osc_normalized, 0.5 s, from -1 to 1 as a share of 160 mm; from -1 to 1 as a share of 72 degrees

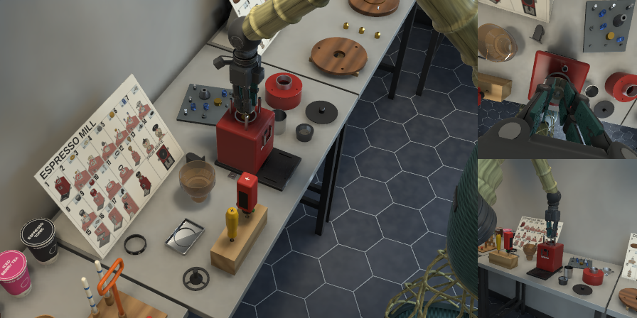R 745 -274 235, 0 -1 -100, -30 -95 1, 19. Base. Camera 485 972 1452, 14 -64 -75, -98 -21 0

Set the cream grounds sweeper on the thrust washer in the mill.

[-0.017, -0.010, -0.011, 0.003, -0.002, 0.000, 0.77, 0.000, 0.000, 0.000]
